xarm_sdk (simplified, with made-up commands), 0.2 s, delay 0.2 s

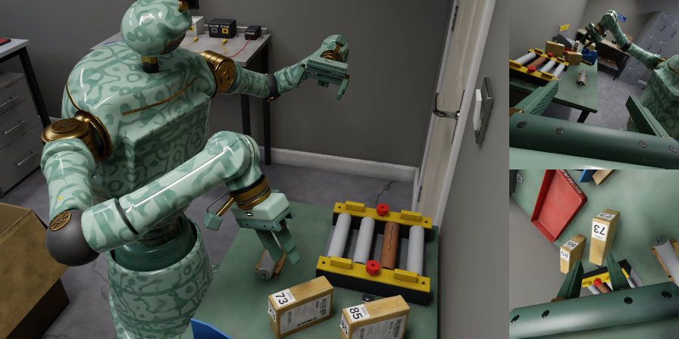R 637 -189 168, 47 4 -88, -88 16 -46, 37. L 409 331 237, 25 -95 -17, -95 -28 17, 110. Base. Camera 963 -686 760, -51 66 -56, 81 59 -4
right.set_servo_cartesian([637.4, -188.7, 168.4, -152.7, 6.3, -96.9])
right.set_gripper_position(287)
left.set_servo_cartesian([409.0, 331.5, 236.6, 134.2, -76.1, -28.8])
left.set_gripper_position(850)
base.move(0.0, 0.0, 0.0)

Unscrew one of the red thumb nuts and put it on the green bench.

left.set_servo_cartesian([408.8, 331.4, 236.8, 134.3, -76.1, -28.9])
base.move(2.1, -6.4, 2.3)
